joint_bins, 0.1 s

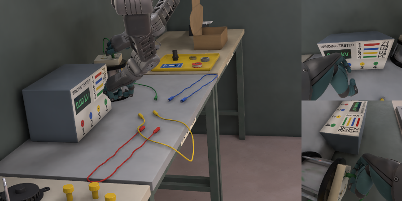R joints 14 48 -90 120 -57 -69 31, 330 -139 973, 75 -44 -49, 51 86 2, 0, tips 15 36 105, 18 57 108, 6 45 63, -10 44 56. L joints -24 62 -61 119 -58 -46 143, 183 191 890, 15 -46 -88, -96 -29 -1, 11, tips 17 -28 106, 17 -66 108, 6 -43 75, -10 -40 66. Torso joints 575. Base. Camera -439 1764 1422, 29 -90 -31, -96 -28 -9

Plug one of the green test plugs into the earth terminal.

128 128 128 128 128 128 128 0 128 128 128 128 128 128 128 128 128 128 128 128 128 128 128 128 128 128 128 30 128 128 128 128 128 128 128 128 128 128 128 128 128 128 128 128
